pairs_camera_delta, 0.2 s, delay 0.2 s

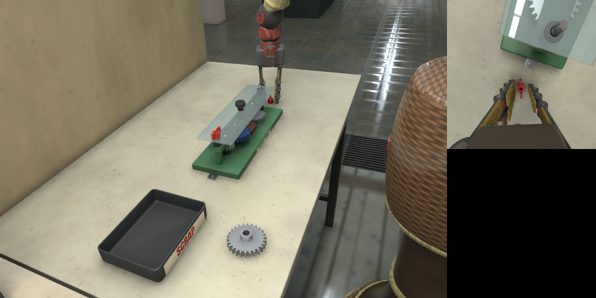R 167 -189 1257, 8 83 55, -99 2 11, 31. Base. Camera 571, -8 -83 -55

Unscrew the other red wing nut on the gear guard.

position x=+0 y=-6 z=-4 rotation rx=+0.1 ry=+0.0 rz=+0.0 grip=-1 | base forward=+0 left=+0 turn_left=+0.0
